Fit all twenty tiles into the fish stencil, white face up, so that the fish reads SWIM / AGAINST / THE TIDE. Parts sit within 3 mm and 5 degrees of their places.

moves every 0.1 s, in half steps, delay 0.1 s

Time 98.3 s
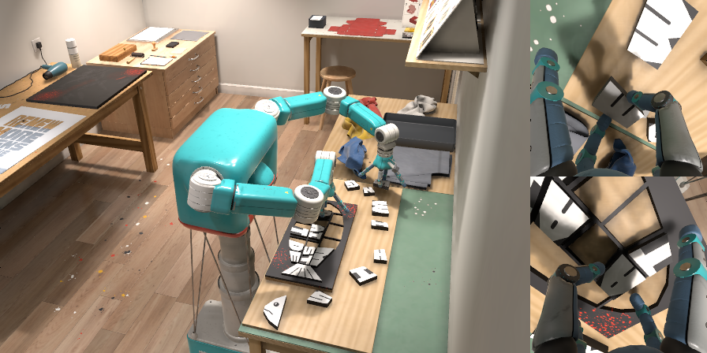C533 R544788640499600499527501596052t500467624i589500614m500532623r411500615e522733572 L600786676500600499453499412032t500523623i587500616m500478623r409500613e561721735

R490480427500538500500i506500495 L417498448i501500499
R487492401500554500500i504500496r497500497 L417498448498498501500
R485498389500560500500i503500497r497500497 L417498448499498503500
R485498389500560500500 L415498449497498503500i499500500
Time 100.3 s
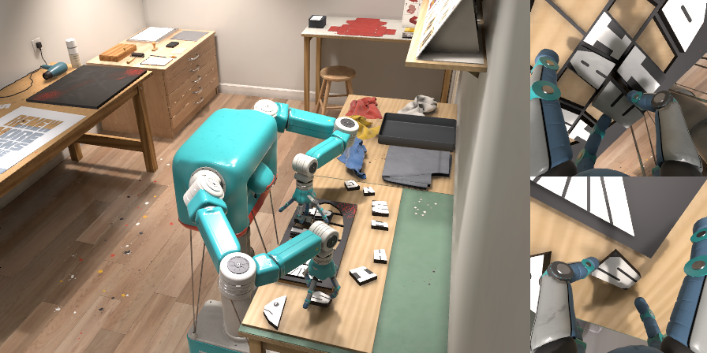C533 R532789536500600500579500439067t500460623i596500608m500540623r410500614e472733496 L522788628496600491459490409032t500523623i586500616m500478623r409500613e567735691

R498498501
hold
hold
R499508503500502500500 L498502501498500501500
R499518503 L498506501499500503500
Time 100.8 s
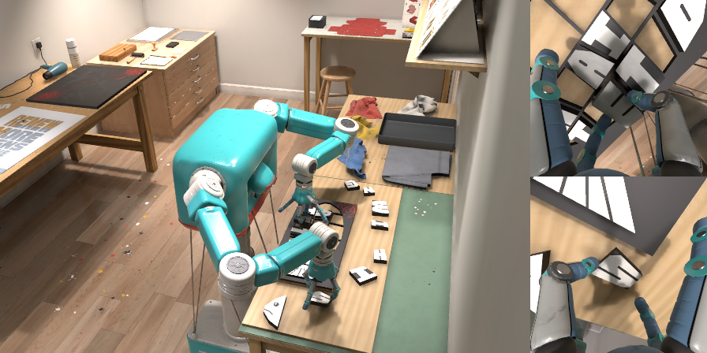C533 R532789536500600500580500439067t500460623i596500608m500540623r410500614e472733496 L522788628496599491459490409032t500523623i586500616m500478623r409500613e567735691

R499524503 L498508501
R499522503t500505500m500496500r493500494 L498510501
R498518501m500495500 L498510501
R498512501t500505500m500495500r494500495 L500510500
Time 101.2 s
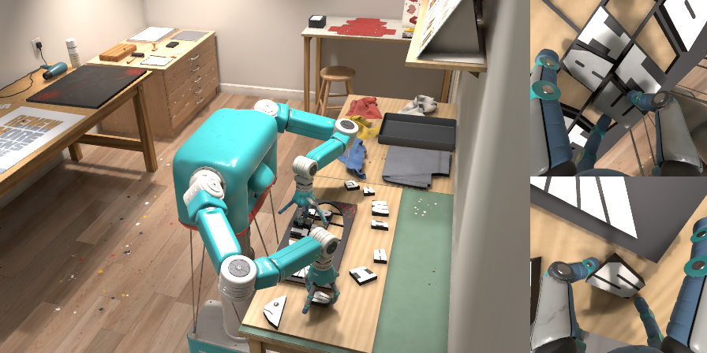C533 R532794537499600500579500439063t500462624i596500608m500539623r409500613e472736496 L522791628495599490459489410032t500523623i586500616m500478623r409500613e567737692

Rt500505500m500495500 L500508500
Rt500503499m500496499r498500498 L498506501
Rt500504499i499500501m500494499r501500501 L498504501
Rt500505499i498500502m500493499r503500502 L498500501
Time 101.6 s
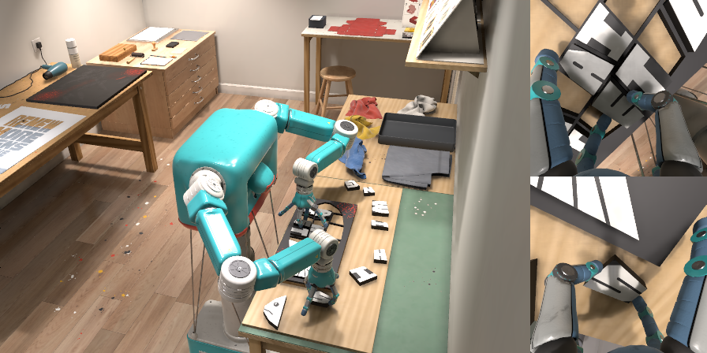C533 R532796537500600500579500439056t500465623i596500608m500535623r404500609e472737497 L522793628495599490459489410032t500523623i586500616m500478623r409500613e566738692

Ri497500503r504500503
Ri497500503r504500503
Ri496500504r505500504
Ri495500504
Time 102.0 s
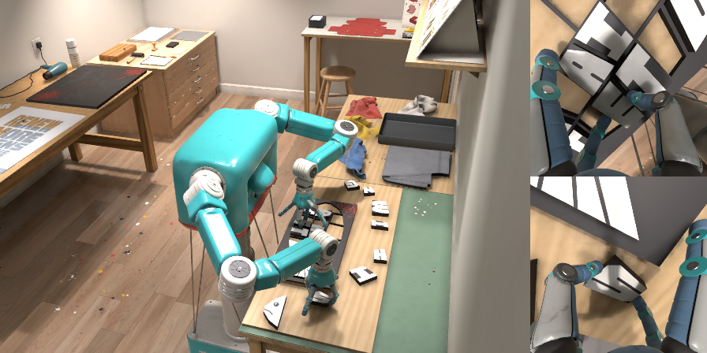C533 R532796537500600500579500439055t500466623i593500611m500535624r409500613e472737497 L522793628495599490459489410032t500522623i586500616m500477623r409500613e566738692

R498494501 Lt500497499m500504499
R500476500i498500501m500494498r502500502 Lt500499500m500501500
R501456502499498498500i498500501 Lt500501500m500499500
R503446514499492498500i498500501r500500499 Lt500503500m500498500
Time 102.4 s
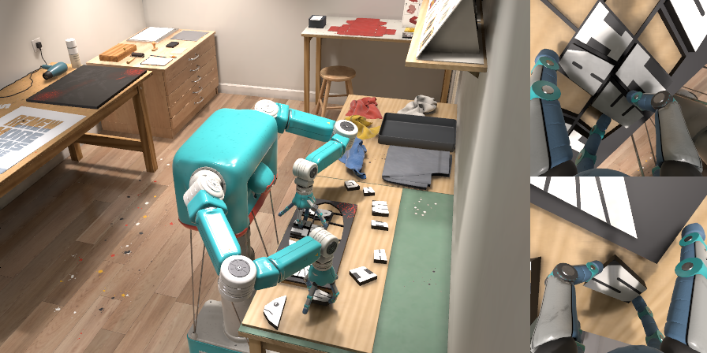C533 R532793537500600500579500439055t500466623i589500614m500535623r412500615e472736496 L522793628495599490459489410033t500522623i586500616m500476624r409500613e566738692

R505450534500482500500i498500502r497500498 L498496501t500504500m500497500
R516466564500466500500 L498486501t500504500
R522482590500452500500 L501476504t500505500m500497499
R525492603500444500500i502500499m500494499e580508547 L515472514500498500500t500505500i505500497m500495499r498500498
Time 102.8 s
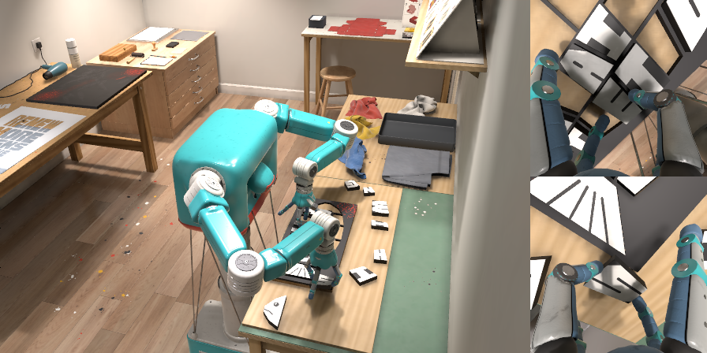C533 R535784549501600500591499460055t500466623i588500616m500535623r410500614e482734500 L522790628495599490459489410040t500527623i586500616m500473624r409500613e567737692

R524496608501442502500 L535474528502494499500i507500496r496500497
R525496610500442500500 L562484551501488497500i507500495m500497500
R525498610500442500500 L583494569503484497500i505500496
R525496610502442499500 L594496576504482499500i503500497r497500497
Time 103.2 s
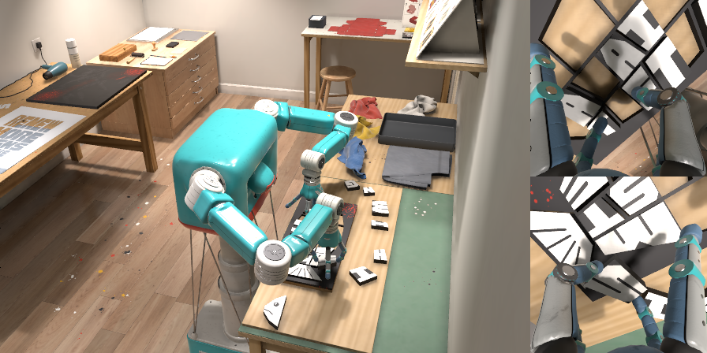C533 R541784573500600500600500502055t500466623i588500615m500535623r410500614e499736514 L535787638497600491466491406047t500530623i593500611m500470623r407500611e568732707

R527496609502442499500 L594496577504482499500r497500497
R526498607499442498500 L594496576504482499500r497500497
R524498608499442498500 L594498576504482499500i503500497r498500498
R525496610502442499500 L594498577506482498500
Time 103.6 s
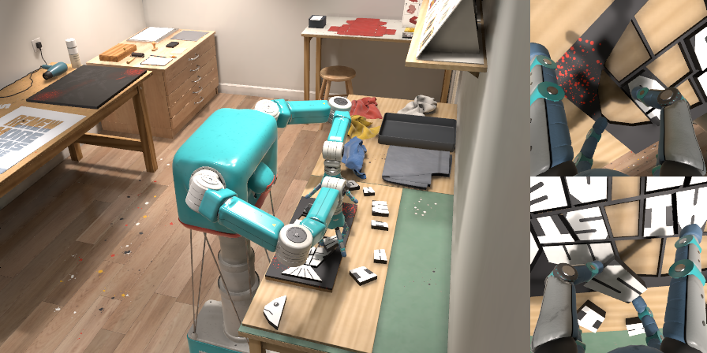C533 R547784596500600500589500545055t500466623i588500615m500535623r410500614e513735533 L556787654499600494479494402047t500530623i593500611m500470623r407500612e563726729

R524496608502442499500 L594496577506482498500e473470564
R524498606500442500500 L594496576504482499500r498500498e475472551
R524498606499442498500 L594498576504482499500r498500498
R525500603501446497500 L592502576504482501500r498500498
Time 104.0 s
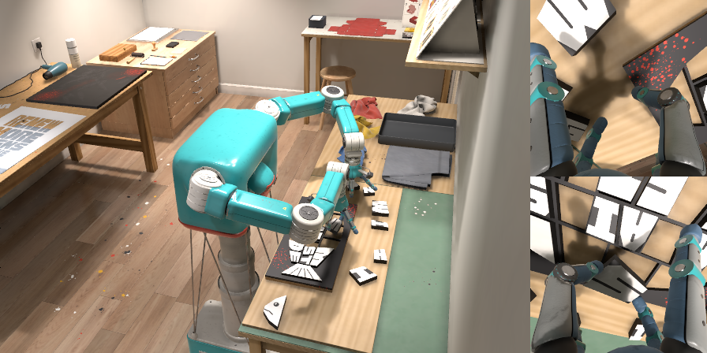C533 R552784620500600500562500579055t500466623i588500615m500535623r410500614e521733555 L577787671500600497492497400047t500530623i593500611m500470623r409500613e558721741

R522506594502450499500 L589506573504484501500
R515510567500464500500 L565512554504488499500
R509510539499478498500 L539514533503492497500
R503506516501490497500 L518508515
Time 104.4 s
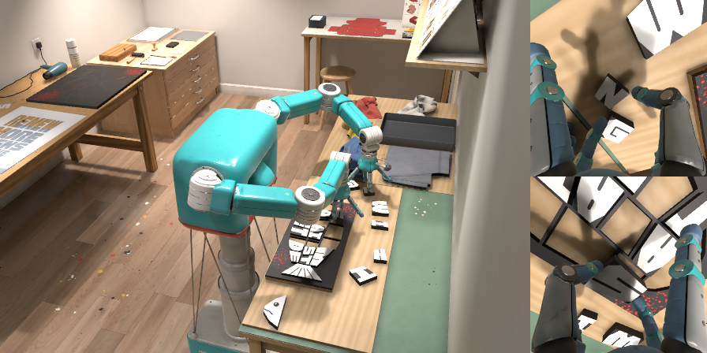C533 R556786634500600500539501592055t500466623i588500615m500535623r410500614e523732569 L591790682500600499501499400047t500530623i593500611m500470623r410500614e556720744

R499500504
L498498501500500500500
hold
R498498501 L498500501
R498502501498500501500 L497508499
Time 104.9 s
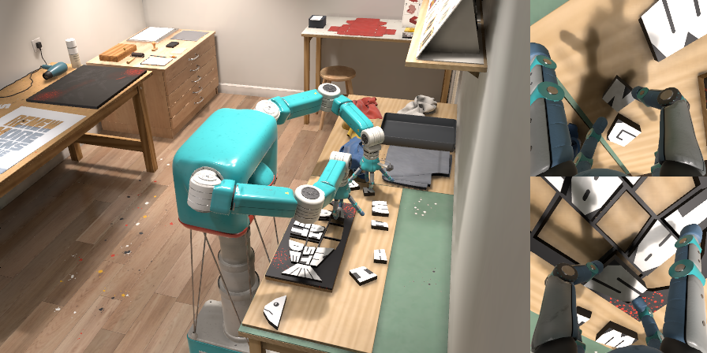C533 R557787636500600500537500593055t500466623i588500615m500535623r410500614e522732571 L592791683500600500502500400047t500530623i593500611m500470623r410500614e556721744

R496504501 L497518499
R496508501 L500524500
R498510501 L498524501t500496500i503500497m500504500r494500495
R498510501 L498518501t500495500m500505500
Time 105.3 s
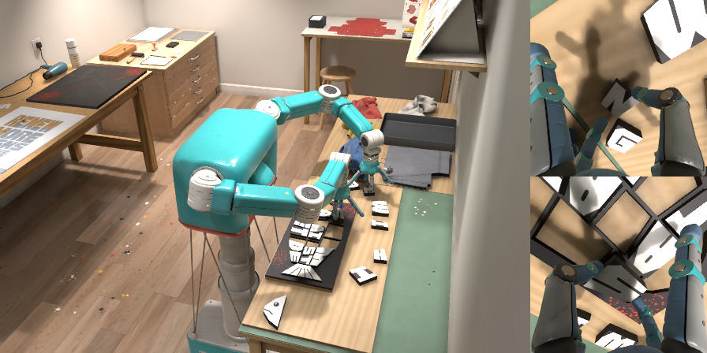C533 R556788636500600500537500593055t500466623i588500615m500535623r410500614e522733572 L592794683500600500502500400047t500530623i593500611m500470623r410500614e556723743

R498510501 L500512500r494500495
R498508501 Lt500495500m500505500
R498506501 Lt500499500m500501500
R498504501 Lt500497499i502500499m500505498r501500500
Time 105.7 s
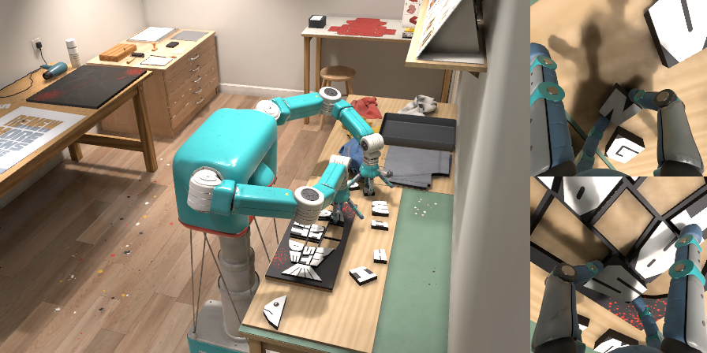C533 R556791636500600499537501593055t500466623i588500615m500535623r410500614e522735572 L592798683500600500502500400038t500525623i593500611m500474623r404500609e556725743

R498502501 Li499500500r503500502
R498500501 Lt500496498i499500501m500506498r504500503
Lt500496499i497500502r504500503
Li495500504
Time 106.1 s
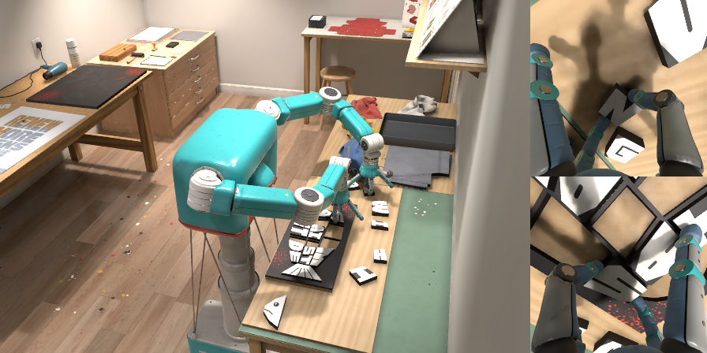C533 R556792636500600499537501593055t500466623i588500615m500535623r410500614e522735572 L592798683500600500502500400037t500525623i593500611m500475623r407500611e556725743

Li496500503r504500503
Rt500503499m500496499 Li496500503
Rt500501500i501500500m500498500
Rt500499500m500501500 Lr503500502
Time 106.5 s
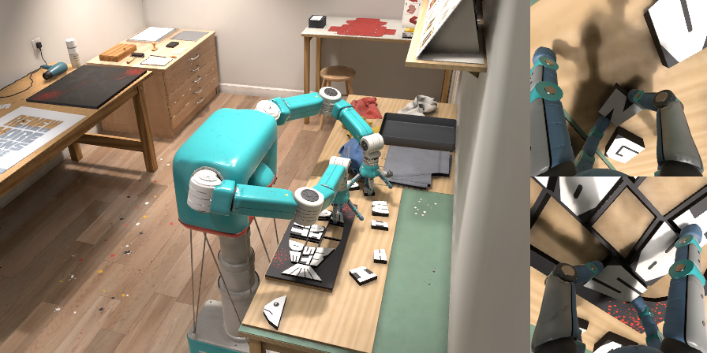C533 R556792636500600499537501593056t500466623i588500615m500535623r410500614e522735572 L592798683500600500502500400037t500525623i588500615m500475623r411500614e556725743

Rt500498500m500502500
R500496500t500497500m500503500 L498494501
R500482500t500497500i499500501m500504500 L498474501
R499470498t500496500i501500499m500504500r498500499 L495454498500502500500
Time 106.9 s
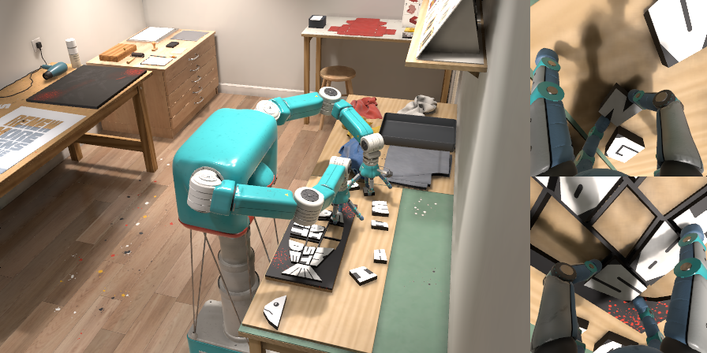C533 R556792636500600499537501593060t500463624i589500615m500537623r410500614e522735572 L592797683500600500502500400037t500525623i587500616m500475623r413500615e556725743

R502466480499494498500t500496500i505500496r496500497 L486446484500512500500
R504468456499486498500r496500496e507476458 L471450464500524500500
R511480422500476500500t500499500i507500494r496500496 L450466435500542500500
R517492395501470502500i506500495r497500497 L431482412500558500500
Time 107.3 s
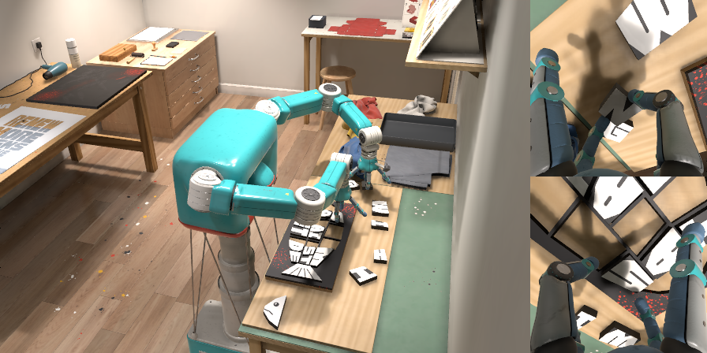C533 R557785629501600499530500596068t500459624i590500614m500540623r407500612e523731568 L588787678500600500489500401037t500525623i587500616m500475623r413500615e556720742

R517498382501466502500i506500495r498500498 L426492401502564499500e534508438
R518498380500464500500i503500497r498500498 L423496400500566500500e535506424
R517500382498464501500i502500498 L421498400501566502500e533514417
R517498384498466501500r498500498 L422498402500566500500e528518410
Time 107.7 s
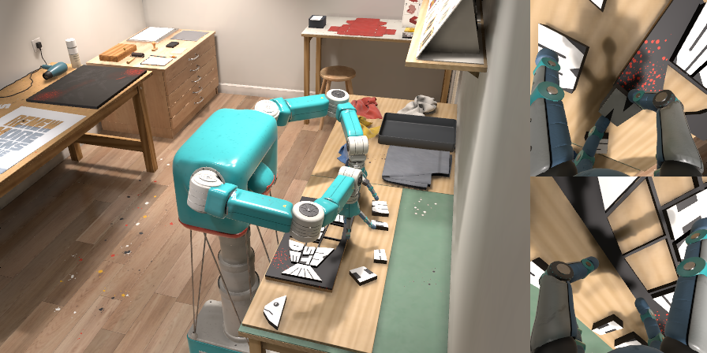C533 R562785601501600500501500600068t500459624i595500610m500541623r409500613e519730543 L570786654500600500439500421037t500525623i587500616m500475623r413500615e565723725

R517498384500466500500 L424498401500566500500
R517498384501464502500 L424498401500564500500
R517502382501464502500 L423498400500564500500
R517508389500466500500 L424496401500564500500
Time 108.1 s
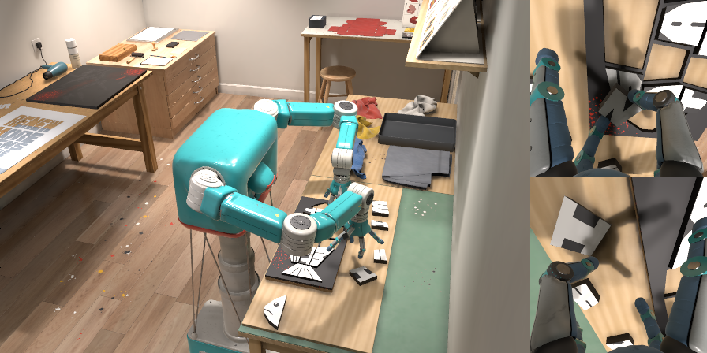C533 R566786575500600500475500597068t500459624i596500609m500541623r410500614e512729528 L554786632500600500409500459037t500525623i587500616m500475623r413500615e569726702

R511512416500474500500 L422496402500566500500
R505512447500484500500 L422498402500566500500
R502506476 L422502402498566501500
L428506406498562501500
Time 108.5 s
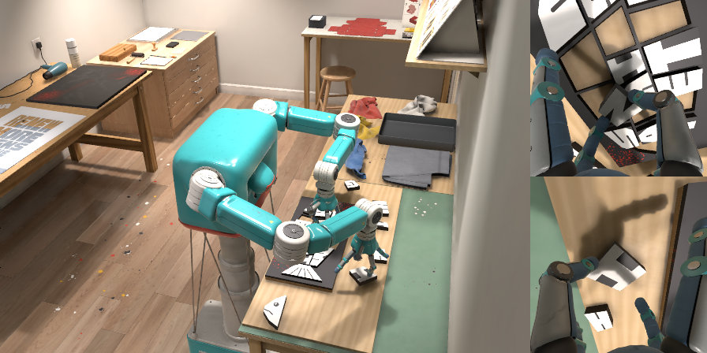C533 R568788562500600501463499593068t500459624i596500609m500541623r410500614e508729522 L539786614500600500400500501037t500525623i587500616m500475623r413500615e567726683

L444508428500548500500
L464510457500528500500
L483506482498512501500
L494500496
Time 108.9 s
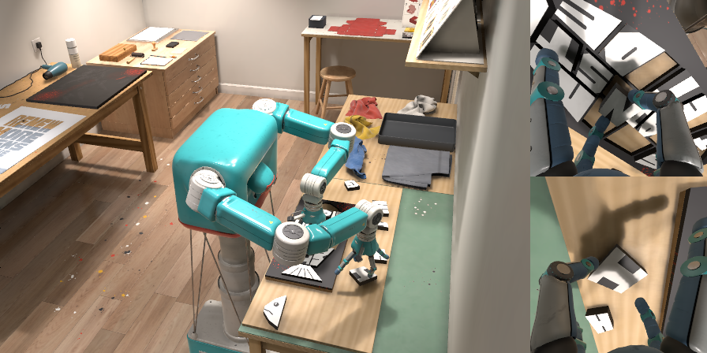C533 R568789562500600500463500593068t500459624i596500609m500541623r410500614e508729522 L529789600500600500405500532037t500525623i587500616m500475623r413500615e560728664

hold
hold
R500508500 L498502501501500502500
R500520500 L496506501499502504500
R500524500 L496510501
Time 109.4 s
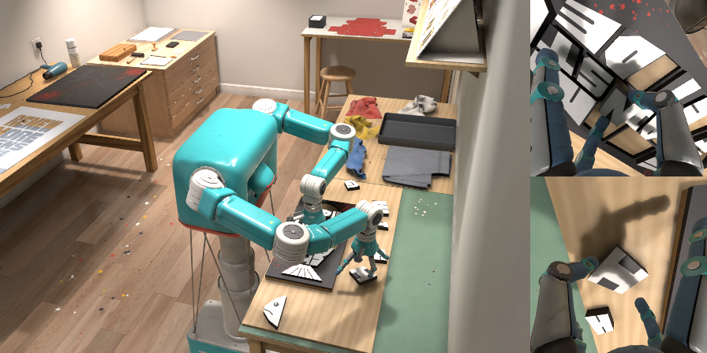C533 R568791562500600500463500593068t500459624i596500609m500541623r410500614e508731523 L529790600498600500405498532037t500525623i587500616m500475623r413500615e560728665

R498522501t500505500m500496500r494500495 L498512501
R498518501t500506500m500495500 L498512501
R498512501m500495500r494500495 L500508500
Rt500505500m500495500 L500508500
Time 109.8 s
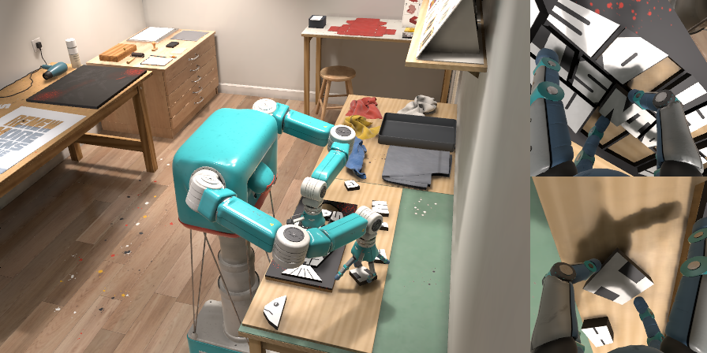C533 R568795562500600500463500593059t500464624i596500609m500537623r405500610e508733523 L529792600498600500405498533037t500525623i587500616m500475623r413500615e560730665

Rt500502499m500498499 L498506501
Rt500505499i498500502m500495499r501500501 L498504501
Ri495500504r503500503 L498502501
Rm500494499r504500503 L498502501
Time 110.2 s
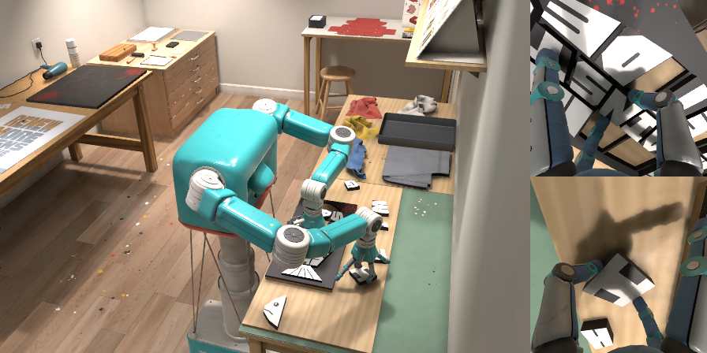C533 R568796562500600500463500593057t500466623i595500609m500536623r404500609e508733523 L529794600498600499405498532037t500525623i587500616m500475623r413500615e560731665

Ri496500503r504500503
Ri496500503
Ri496500503r504500503
Rr505500503
hold
Lt500498499m500502500
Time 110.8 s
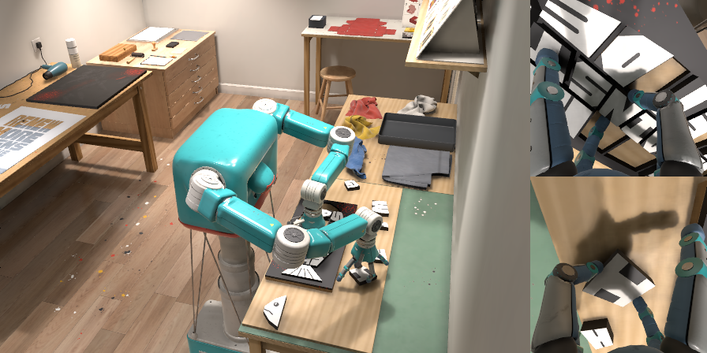C533 R568796562500600500463500593056t500466623i588500615m500536623r412500615e508733523 L529794600498600500405498532037t500525623i587500616m500475623r413500615e560731665

Lt500501500m500501500
Lt500502500m500499500
Lt500503500m500497500
L498490501t500503500
L498474501
L508464504500498500500t500507500i503500498m500493500r497500498
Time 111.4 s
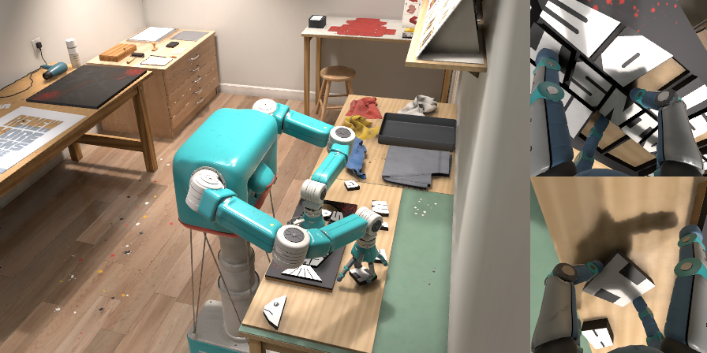C533 R568796562500600500463500593056t500466623i587500615m500536623r414500616e508733523 L529793600498600500405498533043t500528623i587500616m500472623r413500615e560730665

L525464511t500512500i506500496m500489500r494500496
L553474524500496500500t500510500i507500495r493500495
L580486536499494498500i505500495m500493500r494500495
R498486501 L595496543499492498500i504500497r496500497
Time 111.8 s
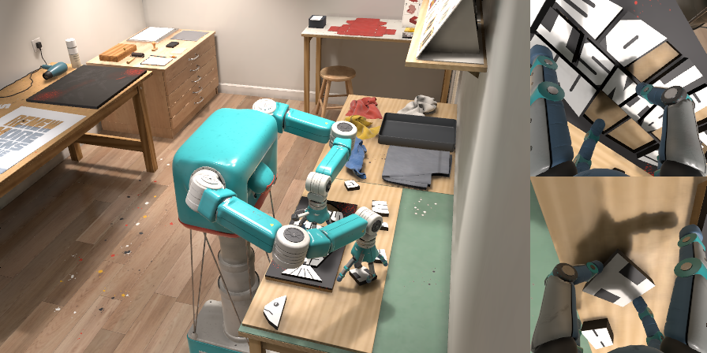C533 R568795562500600500463500593056t500466623i587500615m500536623r414500616e508733523 L537787603498600499405498530063t500539623i593500612m500462623r408500612e564726673

R498464501 L600498546500492500500r497500498
R497448503500506500500 L600496546502494499500
R491446511498520501500 L602496545501494497500i501500499
R485456524497542499500 L602498545499492498500
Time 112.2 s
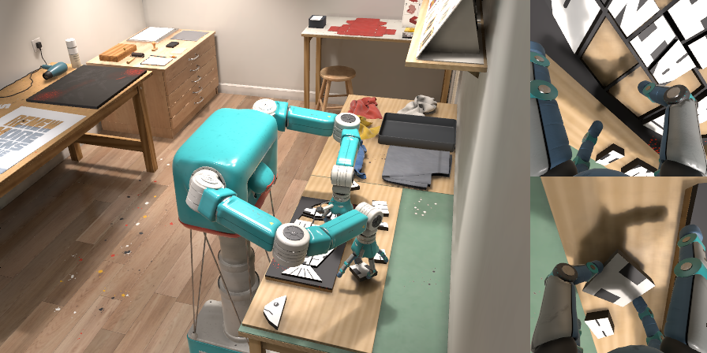C533 R568788563500600500466500594056t500466623i587500616m500536623r414500616e508729522 L559787613499600500403499525066t500540623i596500609m500460623r404500609e568725686

R477476538497564499500e506488504 L602498545499492498500
R473490543497576499500 L600500546501492497500
R471496546498580501500 L600504544501492497500
R471496546498584501500 L585510538500494500500
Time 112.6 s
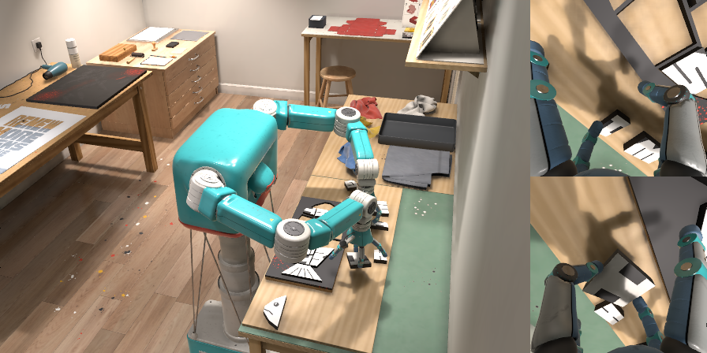C533 R563784570500600498513502599056t500466623i587500616m500536623r414500616e509728524 L581788623500600500402500519066t500540623i596500608m500460623r404500609e569724693

R471496546496584501500 L558514527500496500500
R471496546497582503500 L530510513
R471498546499580503500 L510504505
R471498546498582501500e511506519
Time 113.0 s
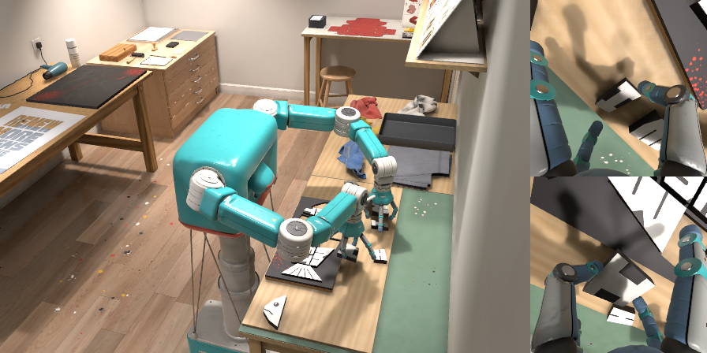C533 R558784579497600497562504578056t500466623i587500616m500536623r414500616e511730527 L593790627499600500401499517066t500540623i596500608m500460623r404500609e569725694

R471496544499584503500
R473496543499584503500
R471496546499582503500
R471498546499582503500
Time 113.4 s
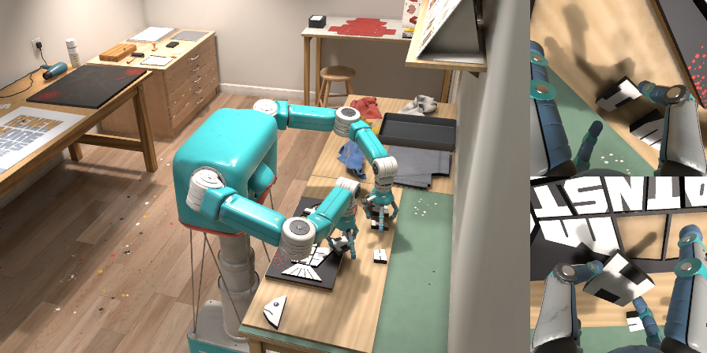C533 R552784590494600499598506520056t500466623i587500616m500536623r414500616e513733532 L593791628500600500401500517066t500540623i596500608m500460623r404500609e569725695

R471502544501582502500
R477506538501572502500
R483508525501548502500
R490506514501526502500
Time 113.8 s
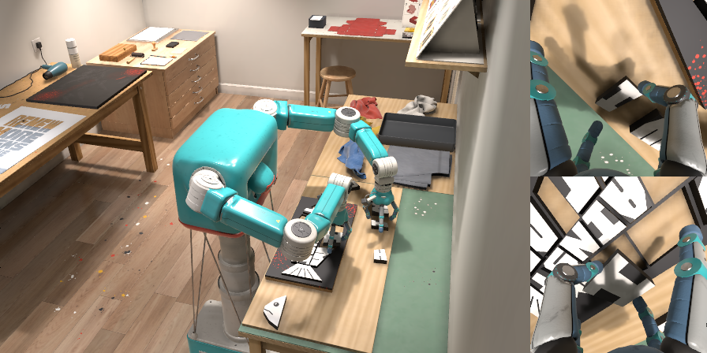C533 R547785598493600502595508470056t500466623i587500616m500536623r414500616e514737534 L593791628500600500401500517066t500540623i596500608m500460623r404500609e569725695

hold
hold
R498498501499500498500
hold
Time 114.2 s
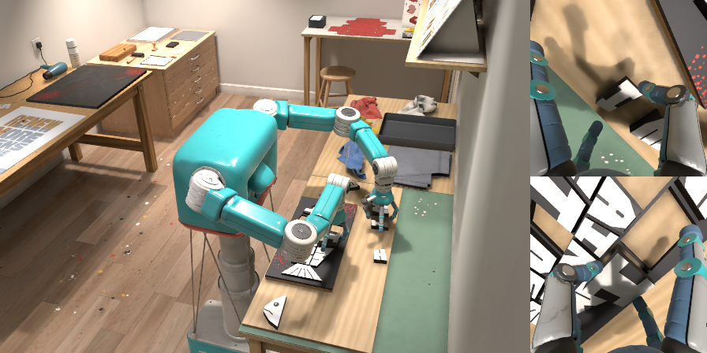C533 R546786599492600503591509460056t500466623i587500616m500536623r414500616e513738535 L593791628500600500401500517066t500540623i596500608m500460623r404500609e569725695

hold
R496500501502502499500 L500508500
R494504502 L500518500
R496508501 L498524501
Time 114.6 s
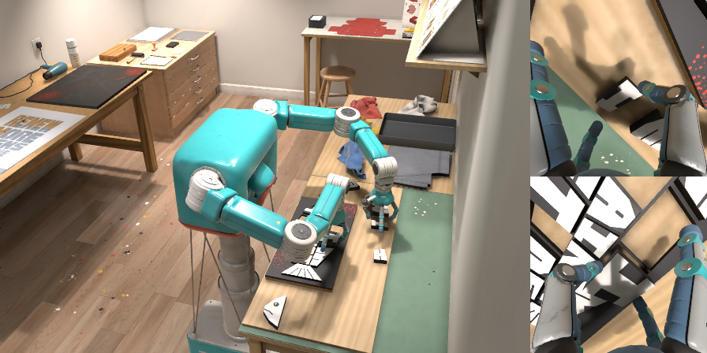C533 R545787600493600504591508459056t500466623i587500616m500536623r414500616e513739535 L593792627500600500401500517066t500540623i596500608m500460623r404500609e569727694

R496510501 L499524503t500496500m500504500
R498510501 L499518503t500495500m500505500
R498510501 L498510501t500495500m500505500
R498510501 L497504499t500495500m500505500
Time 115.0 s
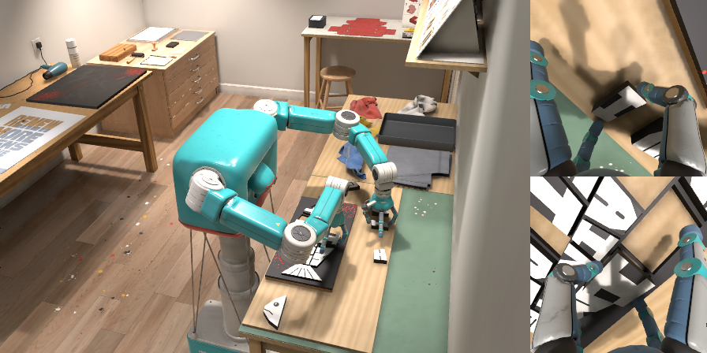C533 R545789600493600504591508459056t500466623i587500616m500536623r414500616e513741535 L593797628500600500401500517060t500536623i596500608m500463623r404500609e568729694

R498508501 Lt500497499m500504499
Lt500496499i496500503m500506499r502500501
Lt500496499i495500504m500507499r503500502
R500498500 Li495500504r503500503
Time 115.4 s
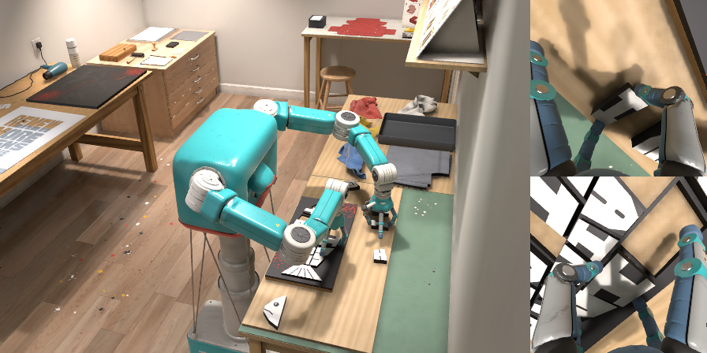C533 R545791600493600504591508459056t500466623i587500616m500536623r414500616e512741535 L593798628500600500401500517056t500534623i595500609m500465623r405500610e568729694

Li496500503m500506499r501500501
Li496500503
hold
Rt500503499m500496499 Li497500502r501500500
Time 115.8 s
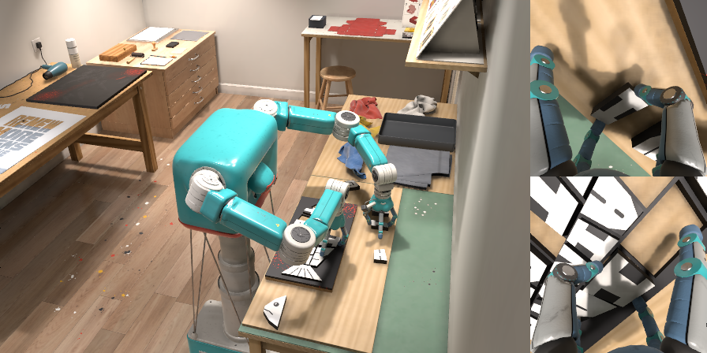C533 R545791600493600504591508459056t500466623i587500616m500536623r414500616e512741535 L593798627500600500401500517056t500534623i589500614m500465623r409500613e568729694

Rt500501500m500499500
Rt500499500m500501500 L500494500
Rt500498500m500502500 L500474500i499500501r503500502
R498496501t500496500m500503500 L498454501
